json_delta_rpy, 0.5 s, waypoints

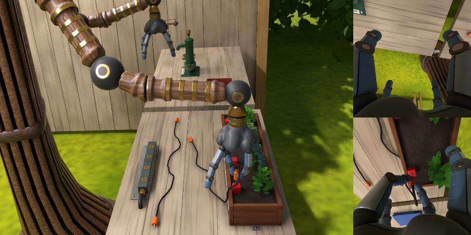R 612 -701 950, -3 -7 -100, 26 -96 6, 11, tips 0 -17 179, 115 0 177, 2 14 177, -116 0 177. L 611 366 1065, 0 0 -100, 57 -82 0, 195, tips 0 110 179, 110 0 179, 0 -110 179, -110 0 179. Base. Camera 161 -1708 1731, 22 86 -46, 96 -28 -6

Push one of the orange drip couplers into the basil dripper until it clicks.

{"right": {"position": {"x": 0.0, "y": -0.6, "z": -13.7}, "rotation": {"roll": 0.2, "pitch": -0.1, "yaw": 0.0}, "grip": 0.00, "thumb": {"thumb_x": 0.0, "thumb_y": 20.9, "thumb_z": -13.2}, "index": {"index_x": 0.4, "index_y": 0.0, "index_z": 0.0}, "middle": {"middle_x": -2.6, "middle_y": -26.1, "middle_z": -16.6}, "ring": {"ring_x": -0.7, "ring_y": 0.0, "ring_z": -0.5}}, "left": {"position": {"x": -0.5, "y": 0.2, "z": 0.1}}, "base": {"forward": -0.1, "left": 0.0, "turn_left": 0.0}}
